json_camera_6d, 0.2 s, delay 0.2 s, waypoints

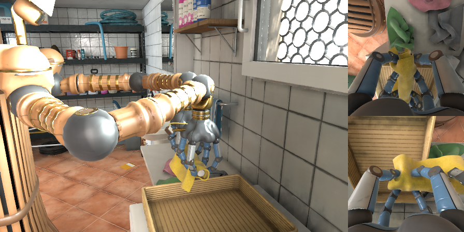R 86 181 876, -2 97 24, 49 -20 85, 51, tips 0 -35 178, 35 -2 178, -3 35 178, -34 2 178. L 49 146 1021, -2 97 25, 47 -21 86, 50, tips 0 34 178, 32 -2 178, 1 -36 179, -34 2 178. Base. Camera 611, -1 -97 -25
{"right": {"position": [0.086, 0.181, 0.876], "rotation": [-0.872, -0.130, 0.473, 0.490, -0.200, 0.849], "gripper": 0.051, "thumb": [0.000, -0.035, 0.178], "index": [0.035, -0.002, 0.178], "middle": [-0.003, 0.035, 0.178], "ring": [-0.034, 0.002, 0.178]}, "left": {"position": [0.049, 0.146, 1.021], "rotation": [-0.880, -0.134, 0.455, 0.474, -0.206, 0.856], "gripper": 0.050, "thumb": [0.000, 0.034, 0.178], "index": [0.032, -0.002, 0.178], "middle": [0.001, -0.036, 0.179], "ring": [-0.034, 0.002, 0.178]}, "base": [0.000, 0.000, 0.000]}

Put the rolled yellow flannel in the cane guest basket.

{"right": {"position": [0.085, 0.181, 0.875], "rotation": [-0.872, -0.130, 0.472, 0.490, -0.200, 0.849], "gripper": 0.037, "thumb": [0.000, -0.031, 0.176], "index": [0.028, 0.000, 0.176], "middle": [0.000, 0.028, 0.176], "ring": [-0.028, 0.000, 0.176]}, "left": {"position": [0.049, 0.146, 1.020], "rotation": [-0.880, -0.135, 0.455, 0.474, -0.207, 0.856], "gripper": 0.036, "thumb": [0.000, 0.029, 0.176], "index": [0.025, 0.000, 0.175], "middle": [0.000, -0.027, 0.176], "ring": [-0.027, 0.000, 0.175]}, "base": [-0.002, -0.016, 0.001]}
